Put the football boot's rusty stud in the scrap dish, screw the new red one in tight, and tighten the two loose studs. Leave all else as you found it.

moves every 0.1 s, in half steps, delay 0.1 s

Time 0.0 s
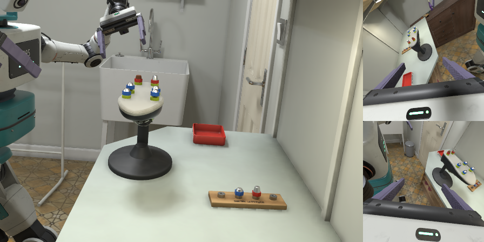C516 R410552507545564562584493447128e316548461 L457549613521551417408540502128e413570709

hold
B500500497
B500500488
B500500476
R498500499 B500500465
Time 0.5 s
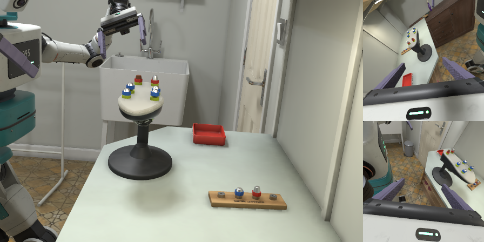C516 R407552505547564561582493444128e311548462 L458549609518551416409540505128e417570707

L500500497 B500500454
B500500445
B500500438
R498500499 B500500432
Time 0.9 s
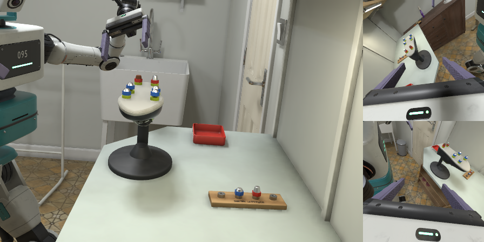C516 R395552498555564554574493433128e297548468 L460549594506551414410540518128e431570699

B500500427
B500500425
B500500425
L500500500 B500500427
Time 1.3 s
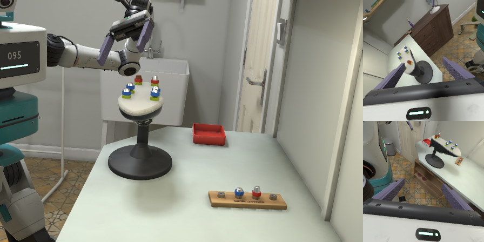C516 R371552490567564538554493416128e266548488 L459549566484551416418540540128e459570672

B500500430
B500500435
B500500442
B500500451
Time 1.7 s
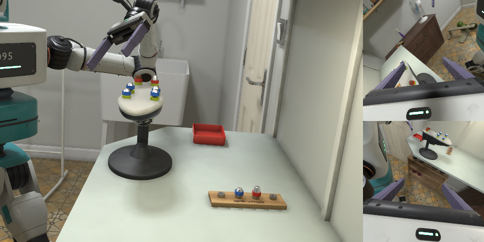C516 R351552489573564523536493407128e248548508 L452549545467551421428540556128e474570649

B500500460
R502500501 B500500471
L502500501 B500500482
R503500500 B500500494
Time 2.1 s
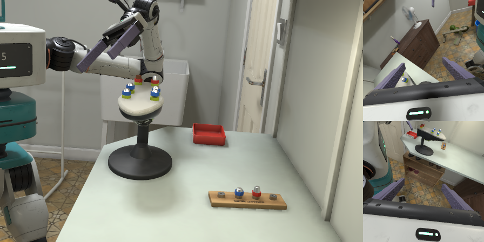C516 R342552489575564517527493404128e242548517 L448549536460551424433540562128e479570639

L502500501 B503500506
B509500518
B515500529
R504502498 L503502500 B521501539
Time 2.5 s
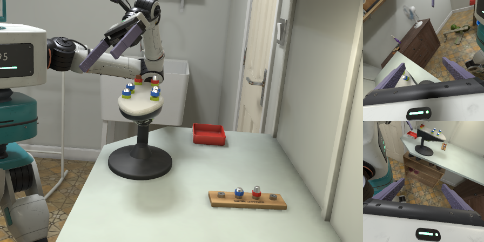C516 R349552486574564520532493405128e247548510 L453549538464551422430540559128e479570641

L502500501 B526501548
R503500500 B530502557
B533502564
L502500501 B536502570
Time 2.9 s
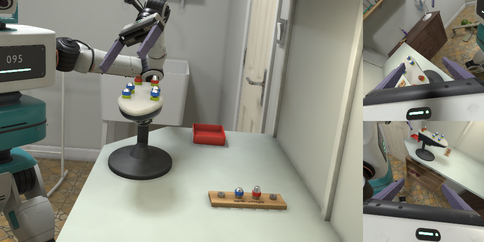C516 R372552479570564531545493411128e264548491 L467549546475551418422540548128e478570650

B538502573
B539503575
R502500501 B539503576
B538503575
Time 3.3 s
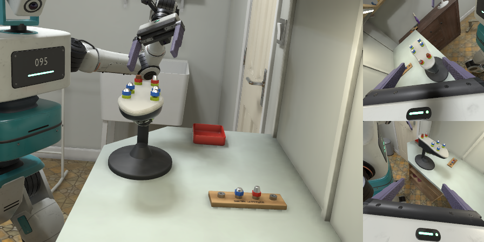C516 R414552475560564548567493426128e311548456 L488549564497551414412540527128e471570669

B537503572
B534502567
B531502561
B527502553
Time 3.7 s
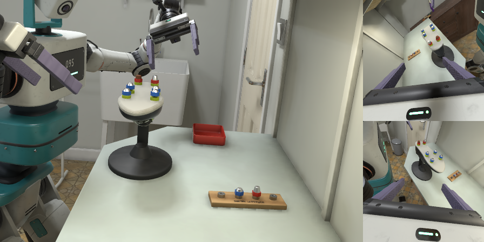C516 R444552479550564558579493440128e341548443 L500549581513551415409540510128e465570679

B523501544
B518500534
R497500497 B512500523
L498500499 B506500512
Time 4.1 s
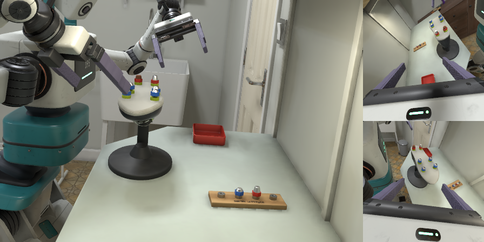C516 R465553486541564564587493451128e372548435 L507549594525551418408540498128e458570688

R496498499 L498500499
hold
hold
hold
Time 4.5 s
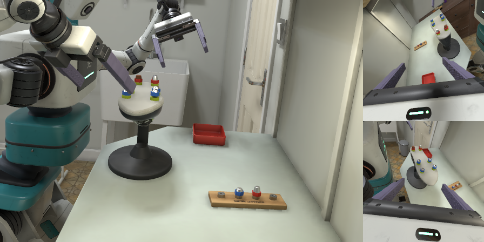C516 R465552486541564564587493451128e373548435 L507549594525551418408540497128e457570688

hold
L498500496505506491482
L497502492513512479463
L495504485523522464500
L491504479532534451460
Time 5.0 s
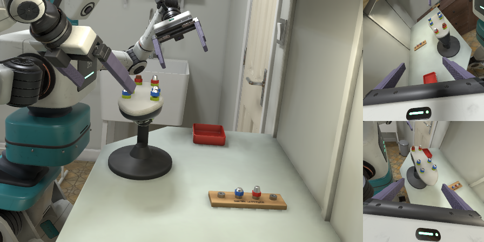C516 R465552486541564564587493451128e373548435 L506549593525553419412547503124e459570687

L488504474542546439471
L488504471548554433471
L486504470549560431500
L485504471549562434481
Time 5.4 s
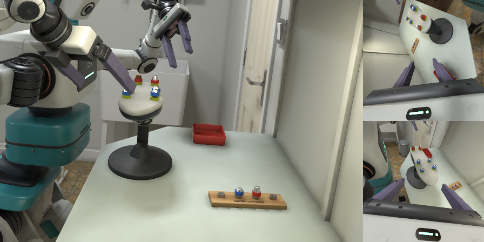C516 R465552486541564564587493451128e373548435 L504550588526565428448572546055e471566679

L485504471548566438500e541454459
L488504471550570442493e530444465
L488502471550572445500e521430470
L485502471549574447500e514430472
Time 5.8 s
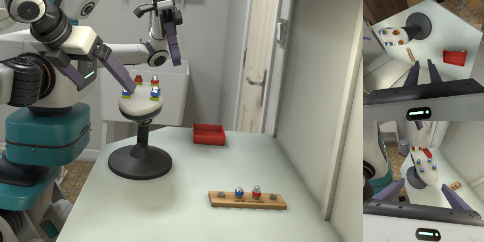C516 R465552486541564564587493451128e373548435 L501551581527577442516556581029e480556669

L485502471546578450500e508436475
L484502470544582456500e506438471
L481500470542584460500e510448464
L480500472541588462500e509454463
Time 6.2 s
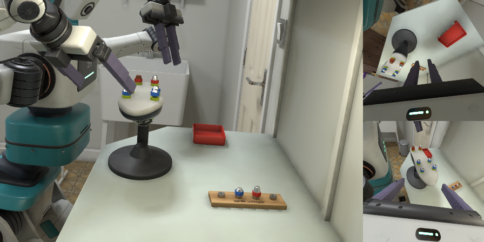C516 R465552486541564564587493451128e373548435 L498552574527585455576510564029e483541663

L478502470539590465500e503452466
L479500469537590469500e506458463
L479500469535592472500e503458460
L478500470535594475500e497456461
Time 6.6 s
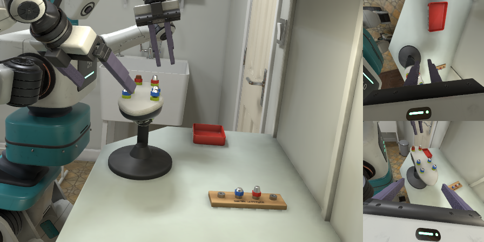C516 R465552486541564564587493451128e373548435 L492552567523591466596472489029e484528652

L478498470534594476500e498458456
L479496469533596481500e498460453
L479496469532596485500e494458452
L476496469529598488500e491462452
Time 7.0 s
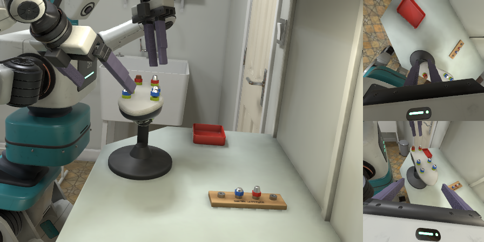C516 R465552486541564564587493451128e373548435 L488551561518595475564470429029e484521644

L476496469526598491500e493468449
L478496470525598493500e491468450
L478496470522600496500e488470450
L478496470520600499500e485472447
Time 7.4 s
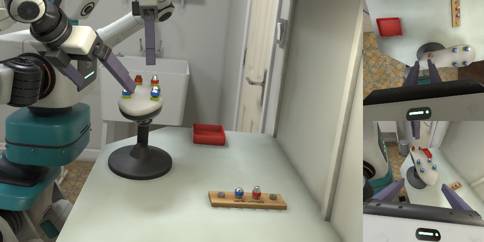C516 R465552486541564564587493451128e373548435 L483551554510599486494487401029e482513633

L478500470517596502500e484474449
L481502473516588503500e492488448
L484506478510570504500e504504456
L489510485507550504500e509512468
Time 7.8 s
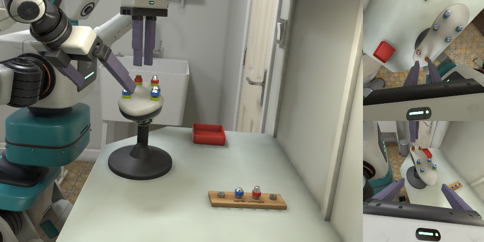C516 R465552486541564564587493451128e373548435 L478550547502600498425500434029e480509619

L494512492503528503500
L498510496502512501500
L501506498500504500500
hold
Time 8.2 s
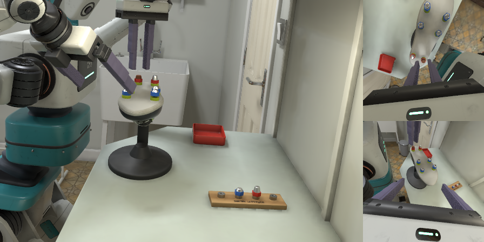C516 R465552486541564564587493451128e373548435 L477552546500600500414500449029e481511616

L500502500
hold
hold
hold
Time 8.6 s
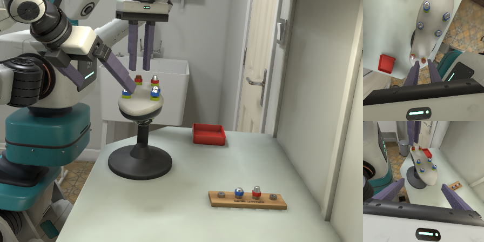C516 R465552486541564564587493451128e373548435 L477553546500600500414500450029e481511616

L499506502
L499512502
L500518500
L500522500
L500524500
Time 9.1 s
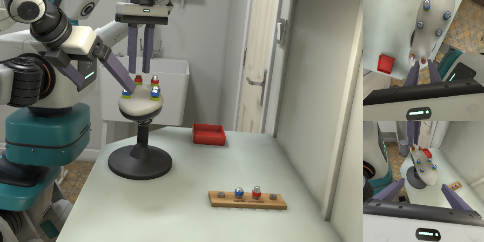C516 R465552486541564564587493451128e373548435 L477555546500600500414500449029e482512617

L502522501
L502516501
L500510500
hold
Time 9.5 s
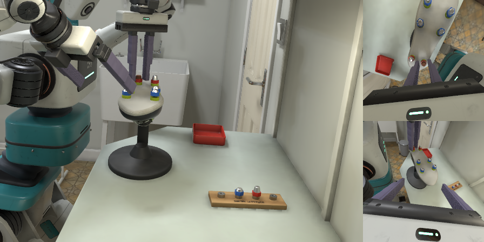C516 R465552486541564564587493451128e373548435 L477560546500600500414500449029e484514617

hold
L500500500500500500471
hold
hold
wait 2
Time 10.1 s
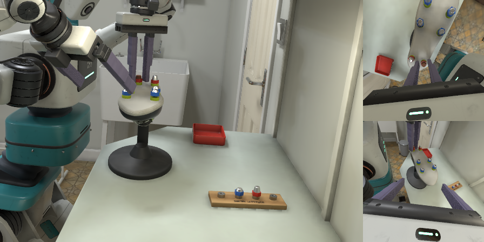C516 R465552486541564564587493451128e373548435 L477561546500600500414500449018e484515617

hold
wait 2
L500500500500456500500e486480507
L500500500500412500500
L500500500500398500500e475466510
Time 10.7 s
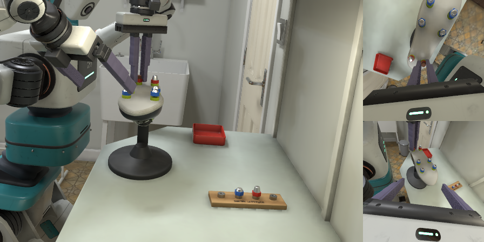C516 R465552486541564564587493451128e373548435 L477561546500600500428500431017e482511619

L500500500500398500500
L500500500500400500500e472468505
L500500500500400500500
L500500500500398500500e469468502
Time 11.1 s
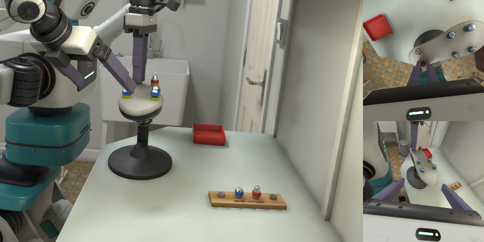C516 R465552486541564564587493451128e373548435 L477561546500600500497500400017e476504620

L500500500500398500500
L500500500500400500500e466468500
L500500500500400500500
L500500500500398500500
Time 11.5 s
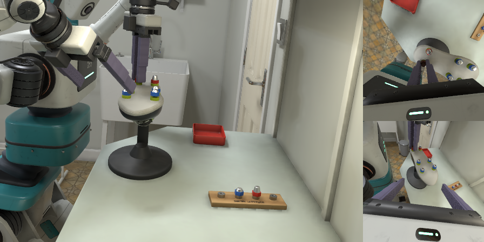C516 R465552486541564565587493451128e373548435 L477561546500600500561500421017e470499621

L501500498500398500500e485488495
L501500498502400501500e495498496
L501500498500400500500e501502498
L501500498500398500500e503502500
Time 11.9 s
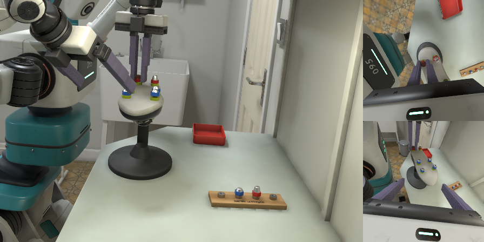C516 R465552486541564564587493451128e373548435 L477561546500600500600500496017e466496620

L501500498500398500500e500500500
L501500498500400500500e500498500
L501500498500400500500e502500501
L501500498500398500500e502502501
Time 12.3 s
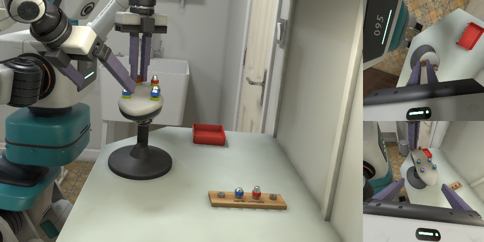C516 R465552486541564564587493451128e373548435 L477561546500600500580500560017e466496620

L501500498500398500500e499500502
L501500498500400500500e499498502
L501500498500400500500e502502501
L501500498498398499500e500502503
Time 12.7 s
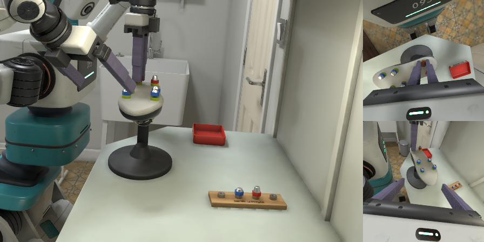C516 R465552486541564564587493451128e373548435 L477560546500600500505500600017e466496620

L501500498498398499500e497500503
L501500498500398500500e502502501
L501500498500406500500e506504502
L503500500498442499500
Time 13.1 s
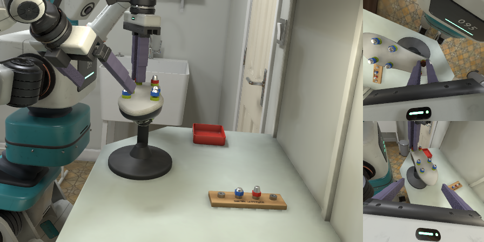C516 R465552486541564564587493451128e373548435 L477560546500600500441500580017e466496620

hold
hold
L500500500500500500500
hold
L500500500500500500511
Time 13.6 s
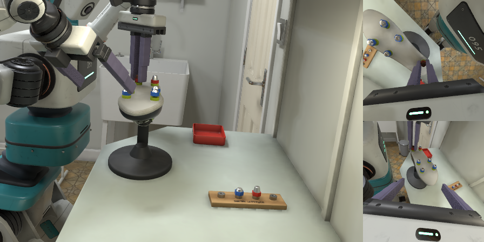C516 R465552486541564564587493451128e373548435 L477560546500600500422500562017e466496620

hold
hold
hold
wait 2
L500500500500508500500
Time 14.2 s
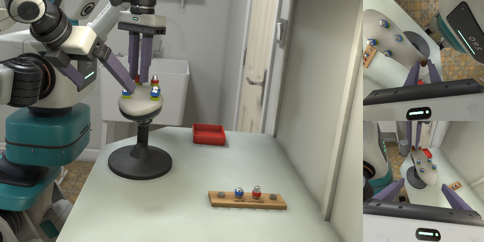C516 R465552486541564564587493451128e373548435 L477560546500600500422500562028e466496620

L500500500500546500500
L502500501500584500500
L503500500500600500500e536530502
L500500500500604500500
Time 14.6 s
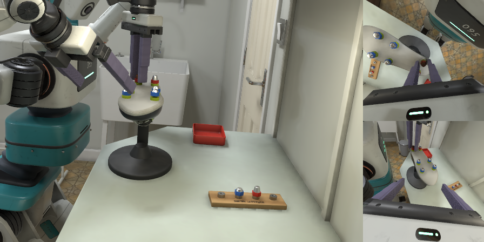C516 R465552486541564564587493451128e373548435 L477560546500600500447500585028e470499620

L498500499500604500500
L500502500500604500500e528530495
L500502500500604500500
L498500499500604500500
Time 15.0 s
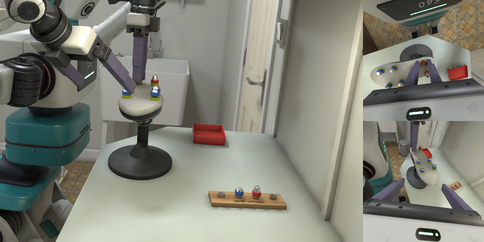C516 R465552486541564564587493451128e373548435 L477560546500600500525500597028e477506620

L500500500501604498500e523530488
L500500500501604498500e515522492
L500500500500604500500e507510495
L500500500500604500500e500500500
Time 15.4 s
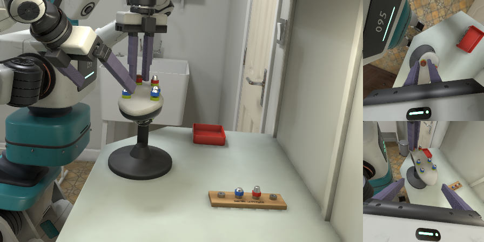C516 R465552486541564564587493451128e373548435 L477560546500600500591500541028e483513618

L500500500500604500500e499498502
L500500500500604500500e497496500
L500500500500604500500e497496500
L500500500500606500500e501502498
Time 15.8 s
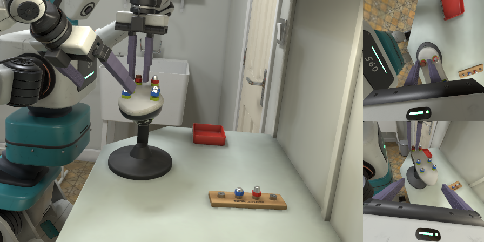C516 R465552486541564564587493451128e373548435 L477560546500600500596500472028e483513618

L500500500500606500500e500500500
L500500500500604500500e501502498
L500500500498604499500e502502501
L500502500498604499500e500500503
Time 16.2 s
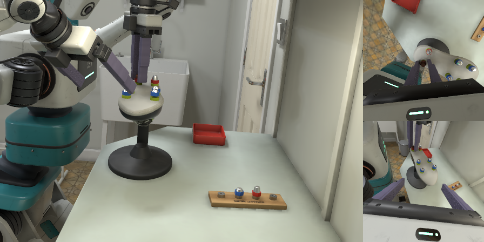C516 R465552486541564564587493451128e373548435 L477560546500600500546500411028e483513618

L500500500500604500500e501502498
L500500500500604500500e500500500
L500500500500604500500e500502500
L500500500500604500500e500500500
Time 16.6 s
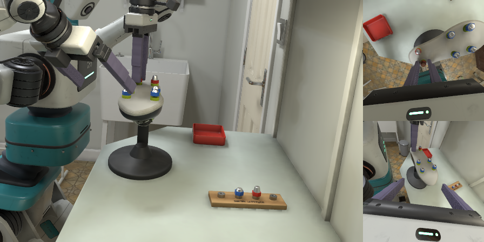C516 R465552486541564564587493451128e373548435 L477560546500600500468500405028e483513618

L500500500500604500500
L500500500500598500500e515522495
L500500500500560500500
L500500500500520500500
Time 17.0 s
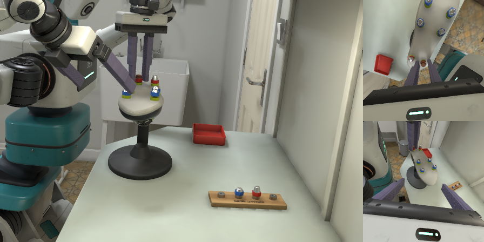C516 R465552486541564564587493451128e373548435 L477560546500600500410500456028e485516617

hold
L500500500500500500483
hold
hold
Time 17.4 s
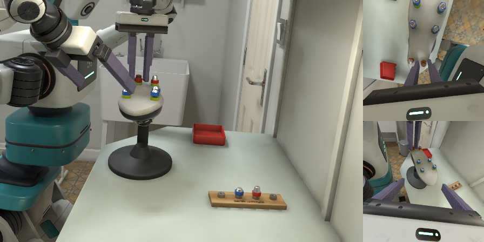C516 R465552486541564564587493451128e373548435 L477560546500600500407500464028e485516616

hold
hold
hold
L500500500500492500493
L500500500500454500504
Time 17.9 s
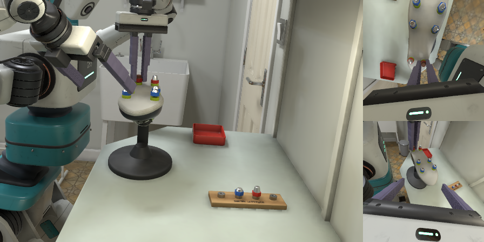C516 R465552486541564564587493451128e373548435 L477560546500600500407500463017e485516616

L500500500500416500500e482474511
L500500500500400500500
L500500500500396500500e477468512
L500500500500396500500
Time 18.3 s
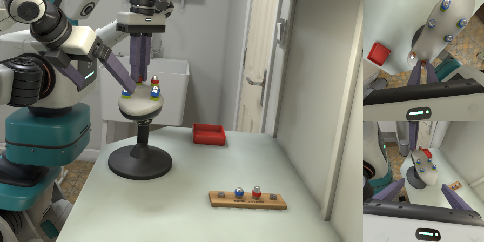C516 R465552486541564564587493451128e373548435 L477560546500600500447500416017e481510619

L500500500500396500500e472466508
L500500500500394500500
L500500500500394500500e469468505
L500500500500396500500
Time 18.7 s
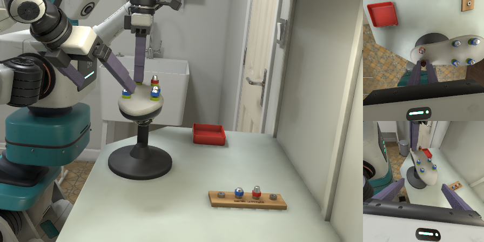C516 R465552486541564565587493451128e373548435 L477560546500600500525500403017e474503620

L500500500501396498500e464468498
L500500500501396498500e460466497
L500500500500396500500
L501500498500396500500e481484497
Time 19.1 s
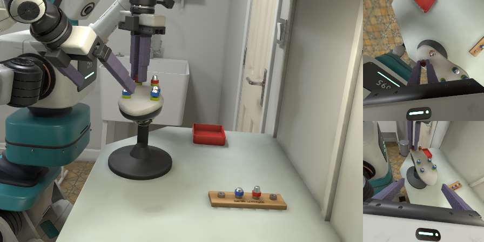C516 R465552486541564564587493451128e373548435 L477560546500600500587500450017e467496621

L501500498502396501500e495494496
L501500498500396500500e500500497
L501500498500396500500e504504501
L501500498500396500500e503502500
